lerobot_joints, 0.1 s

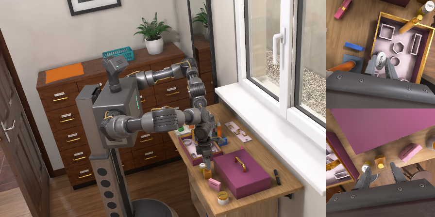R joints 116 33 -126 106 -63 15 -35, 520 -272 947, 0 1 -100, 27 -96 -1, 54. L joints 99 13 -105 100 -57 1 -70, 528 -1 924, 12 -32 -94, -93 -37 1, 25. Torso joints 707. Camera 603 -1687 2047, -16 87 -47, 98 10 -15
{"right_j1.pos": 116.0, "right_j2.pos": 32.7, "right_j3.pos": -126.1, "right_j4.pos": 106.1, "right_j5.pos": -63.4, "right_j6.pos": 15.2, "right_j7.pos": -35.3, "right_grip.pos": 49, "left_j1.pos": 99.3, "left_j2.pos": 12.6, "left_j3.pos": -104.7, "left_j4.pos": 99.6, "left_j5.pos": -56.9, "left_j6.pos": 0.7, "left_j7.pos": -70.2, "left_grip.pos": 23, "t1.pos": 706.7}

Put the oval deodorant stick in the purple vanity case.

{"right_j1.pos": 113.3, "right_j2.pos": 32.2, "right_j3.pos": -126.4, "right_j4.pos": 105.7, "right_j5.pos": -62.5, "right_j6.pos": 12.8, "right_j7.pos": -34.2, "right_grip.pos": 49, "left_j1.pos": 99.1, "left_j2.pos": 12.5, "left_j3.pos": -104.8, "left_j4.pos": 99.3, "left_j5.pos": -56.8, "left_j6.pos": 0.7, "left_j7.pos": -70.4, "left_grip.pos": 36, "t1.pos": 706.4}
